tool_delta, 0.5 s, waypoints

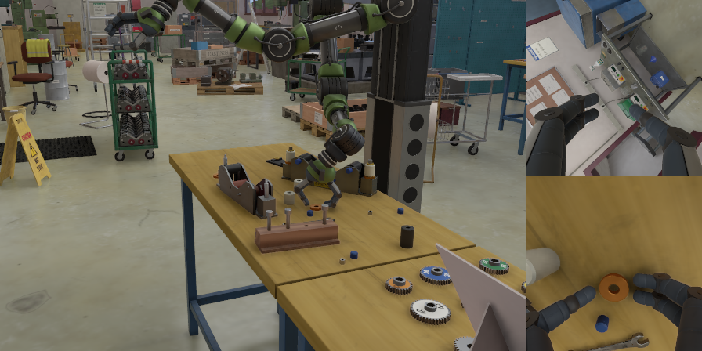R 166 590 1530, -9 100 0, 100 9 -2, 45, tips 0 -31 129, 12 31 131, -12 30 131. L -431 79 1563, -91 41 -7, 38 73 -56, 41, tips 0 30 145, 12 -29 147, -12 -29 146. Base. Camera 595, 0 30 95, 100 0 0

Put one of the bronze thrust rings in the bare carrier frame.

R500500500500500500490t500505500i500495500m500495500 L500500500500500500499t500500500i500500500m500500500 B500500500
